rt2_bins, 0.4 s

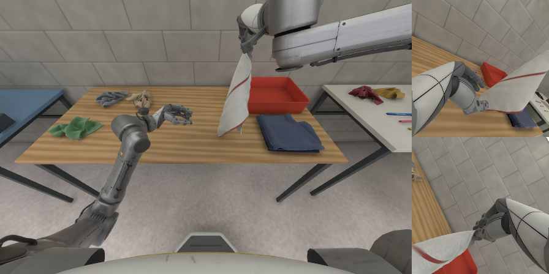R 664 -138 477, 58 -23 -78, 78 43 45, 0, tips 18 46 135, 26 54 136, 9 54 136, -11 51 132. L 576 73 241, 9 -92 -37, -100 -9 0, 33, tips 15 -26 134, 25 -75 135, 7 -75 135, -12 -76 132. Base. Head 0 49. Camera 134 0 623, 66 0 -75, 0 -100 0

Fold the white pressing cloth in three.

0 121 133 128 132 129 171 255 128 128 128 128 128 128 128 128 128 128 128 128 130 131 129 128 128 119 175 128 128 128 128 128 128 128 128 128 128 128 128 128 128 128 128 128
